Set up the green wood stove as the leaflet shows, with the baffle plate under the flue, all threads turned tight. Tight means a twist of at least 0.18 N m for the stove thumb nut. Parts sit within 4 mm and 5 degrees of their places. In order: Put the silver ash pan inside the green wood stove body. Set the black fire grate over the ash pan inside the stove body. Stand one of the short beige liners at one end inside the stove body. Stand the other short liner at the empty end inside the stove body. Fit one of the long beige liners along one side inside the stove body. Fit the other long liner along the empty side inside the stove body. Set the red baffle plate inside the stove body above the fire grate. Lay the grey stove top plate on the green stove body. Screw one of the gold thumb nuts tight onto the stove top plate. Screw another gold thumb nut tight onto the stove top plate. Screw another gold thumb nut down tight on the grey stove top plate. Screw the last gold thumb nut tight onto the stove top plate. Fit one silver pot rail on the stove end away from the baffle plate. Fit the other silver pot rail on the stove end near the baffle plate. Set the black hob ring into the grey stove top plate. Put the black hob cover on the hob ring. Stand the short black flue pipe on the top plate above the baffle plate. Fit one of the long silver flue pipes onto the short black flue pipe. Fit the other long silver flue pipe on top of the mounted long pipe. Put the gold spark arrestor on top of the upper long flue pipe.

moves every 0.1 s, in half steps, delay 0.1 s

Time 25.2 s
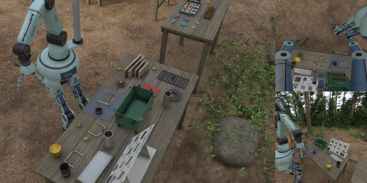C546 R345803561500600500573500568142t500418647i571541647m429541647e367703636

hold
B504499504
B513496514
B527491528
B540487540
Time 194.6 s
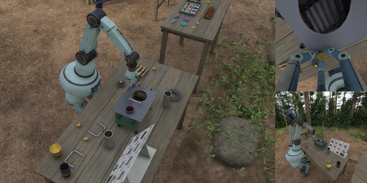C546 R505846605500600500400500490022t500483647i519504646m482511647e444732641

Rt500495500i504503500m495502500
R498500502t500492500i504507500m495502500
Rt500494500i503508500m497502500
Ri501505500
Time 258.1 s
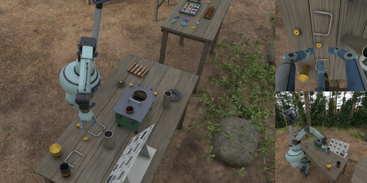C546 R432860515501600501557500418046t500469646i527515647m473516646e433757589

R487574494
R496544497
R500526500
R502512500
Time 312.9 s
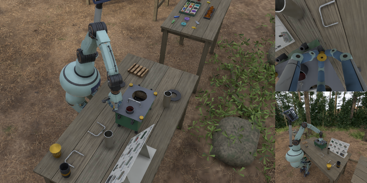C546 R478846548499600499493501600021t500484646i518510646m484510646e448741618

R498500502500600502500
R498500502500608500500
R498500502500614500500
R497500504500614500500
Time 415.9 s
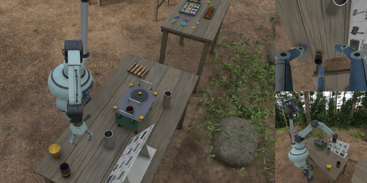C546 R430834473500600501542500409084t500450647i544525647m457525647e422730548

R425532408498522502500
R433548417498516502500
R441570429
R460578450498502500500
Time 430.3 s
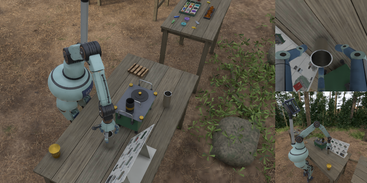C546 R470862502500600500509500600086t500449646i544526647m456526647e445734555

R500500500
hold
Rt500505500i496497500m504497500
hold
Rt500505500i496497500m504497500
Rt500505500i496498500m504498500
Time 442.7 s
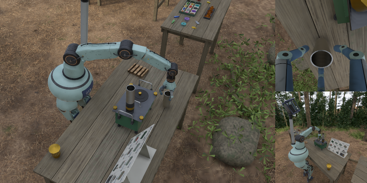C546 R574862596500600500474500597076t500455647i540523647m460523646e494767605

Rt500505500i496497500m504498500
Rt500505500i496498500m504498500
Rt500506500i495498500m504498500
Rt500506500i495498500m504498500
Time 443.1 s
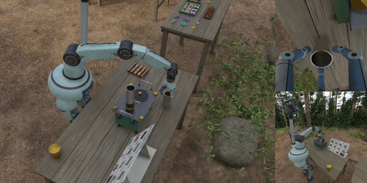C546 R574862596500600500474500597066t500461647i536520647m464521646e494767605

Rt500506500i495497500m504498500
Rt500506500i496497500m504498500
Rt500506500i495497500m504497500
Rt500501500i500499500m504497500
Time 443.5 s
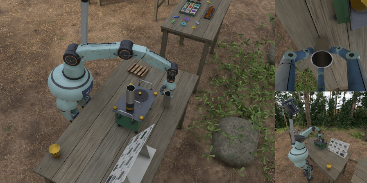C546 R574862596500600500474500597055t500467647i531518647m468519647e494767605

Rt500507498i493496498m506496499
Rt500519493i478487491m521488492
Rt500530486i465480481m533481482
R500492500t500532484i462477477m537478478
R500480500m537478478
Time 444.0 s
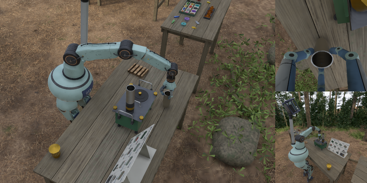C546 R574862596500600500474500597050t500470646i529518646m470518646e494767605

R498452500
R496418499500498500500
R495392495500496500500
R487382492500494500500
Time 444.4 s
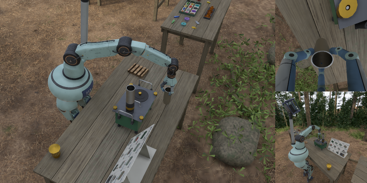C546 R574848596500600500473500596050t500470646i529518646m470518646e492761606

R480378486500494500500
R474378483500494500500
R467382478500494502500
R460388475500494502500
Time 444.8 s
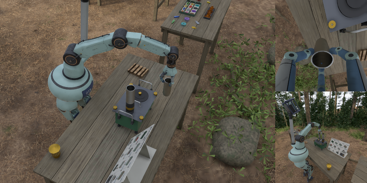C546 R569822593501600500469501595050t500470646i529518646m470518646e485746605

R455392470500494502500
R447392464500494502500
R442398459500494500500
R438406457500494500500
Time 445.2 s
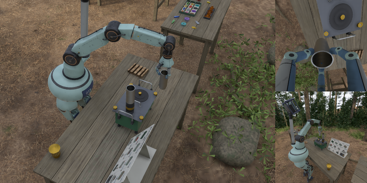C546 R557797585501600499464501593050t500470646i529518646m470518646e472728602

R431408453
R427414451500496502500
R425418450500494502500
R424422448500494502500
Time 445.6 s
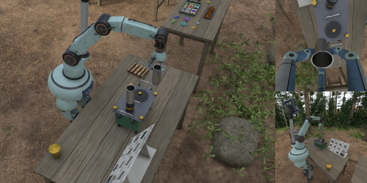C546 R544780576501600499461501592050t500470646i529518646m470518646e461719600

R420420446500494502500
R418422445500494502500
R418424445500494502500
R420426446500494502500
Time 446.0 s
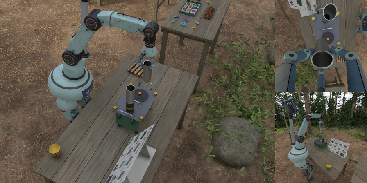C546 R526763564500600500457500590050t500470646i529518646m470518646e448710599

R426438449
R438460457
R455484470
R474506483
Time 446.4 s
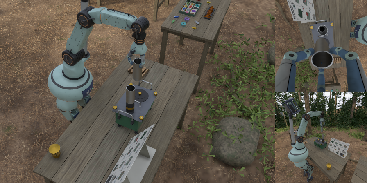C546 R511752554500600500455500589050t500470646i529518646m470518646e439706598

R489514494
R496508497
hold
Rt500530486i464476477m537478478
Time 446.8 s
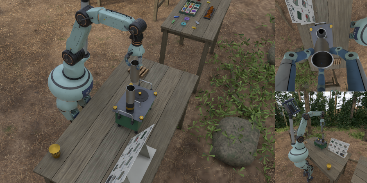C546 R509754552500600499455500589050t500470646i529518646m470518646e436705598

hold
R497502493
R489506482
R481512468502500500500
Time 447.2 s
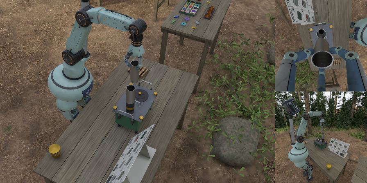C546 R508755551499600499455500589050t500470646i530517646m471519646e436705598

R476514461
R480522466i462478477m535476478
R487530480
R495530493500500500500
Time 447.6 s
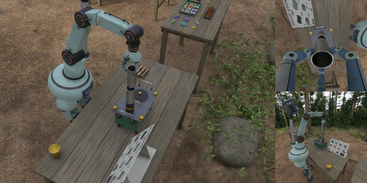C546 R504759544499600500455499589050t500470646i530517646m471519646e436705596

R498524498
R500520500
R500522500
R500522502
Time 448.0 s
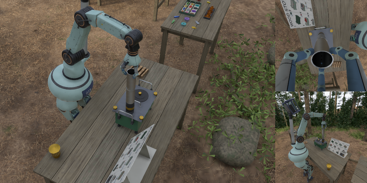C546 R504764544499600501455499589050t500470646i529517646m471518646e435705596

R498518502
R498510500
hold
hold
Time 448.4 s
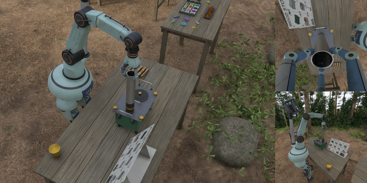C546 R504767544499600501455499589050t500470646i530517646m470518646e435705596

Rt500523490i470482485m528481485
Rt500508498i489493497m510493497
Rt500499500i501500500m499500500
Rt500497500i503502500m498502500
Rt500496500i504502500m496502500
Rt500481500i514508500m485508500
Rt500479500i515508500m483509500
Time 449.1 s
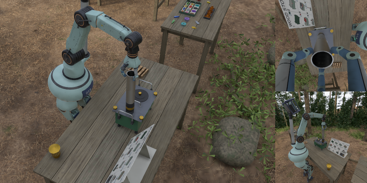C546 R504767544499600501455499589058t500466647i533519647m467520646e435705596

Rt500485500i511506500m489505500
Rm496501500
Ri501500500
hold
Rm501500500
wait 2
R500496500
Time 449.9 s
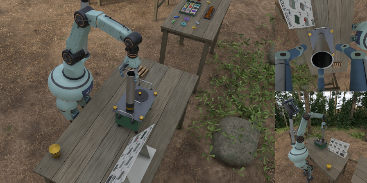C546 R504767544499600501455499589089t500448647i545526647m455526647e435705596

R500486500
R500474500
R500456500
R498440498500502500500
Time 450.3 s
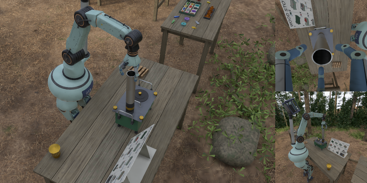C546 R504763544499600500455499589088t500448647i545526647m455526647e435705596

R483424491500512500500
R463418481500520500500
R435456466500524500500
R413504454500526500500
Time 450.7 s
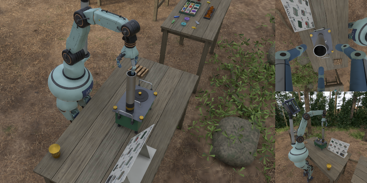C546 R498747541500600500464500593089t500448647i545526647m455526647e434705595

R409544452500526500500
R413562454500526502500
R414574455500526502500
R418576457500526502500
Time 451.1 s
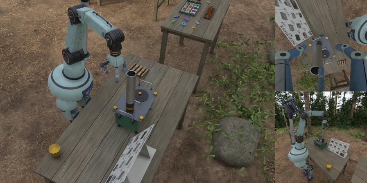C546 R479758530500600501483499599088t500448647i545526647m455526647e426702598

R420576458498526502500
R422578460498526502500
R420580460500526502500
R422576458500526500500
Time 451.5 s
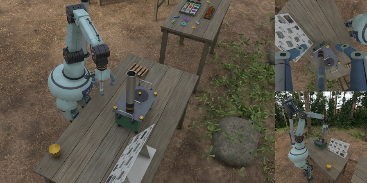C546 R461775521500600501503499600088t500448647i545526647m455526647e422701598

R422576458498524500500
R422578458498526502500
R422578458498526502500
R422576458500526502500
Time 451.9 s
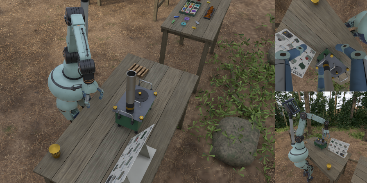C546 R444791512500600501522499597088t500448647i545526647m455526647e421702592

R420578460500526502500
R422578460498524502500
R420580458498526502500
R420580458498526500500
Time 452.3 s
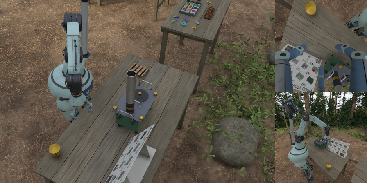C546 R425811502500600501543499590088t500448647i545526647m455526647e418707578

R422578458498526500500
R422576460500526502500
R422576460500526502500
R424576458498524502500
